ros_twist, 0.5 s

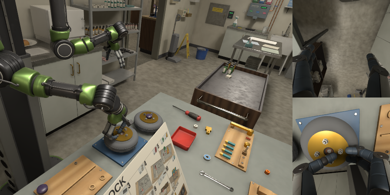R 530 69 75, 0 0 -100, -15 -99 0, 18, tips 0 -18 129, 12 17 130, -12 17 130. L 166 551 193, 4 13 -99, -98 17 -1, 126, tips 0 75 145, 12 -74 147, -12 -74 147. Base. Camera 879 -457 648, -35 79 -50, 88 46 12

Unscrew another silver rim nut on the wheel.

right_twist: {linear: {x: 0.000, y: 0.000, z: 0.000}, angular: {x: 0.00, y: 0.00, z: -0.01}}
right_gripper: {position: 0.011}
right_thumb: {thumb_x: 0.000, thumb_y: 0.010, thumb_z: 0.000}
right_index: {index_x: 0.000, index_y: -0.010, index_z: 0.000}
right_middle: {middle_x: 0.000, middle_y: -0.011, middle_z: 0.000}
left_twist: {linear: {x: 0.000, y: 0.000, z: 0.000}, angular: {x: 0.00, y: 0.00, z: 0.00}}
left_gripper: {position: 0.126}
left_thumb: {thumb_x: 0.000, thumb_y: 0.000, thumb_z: 0.000}
left_index: {index_x: 0.000, index_y: 0.000, index_z: 0.000}
left_middle: {middle_x: 0.000, middle_y: 0.000, middle_z: 0.000}
cmd_vel: {linear: {x: 0.000, y: 0.000}, angular: {z: 0.000}}
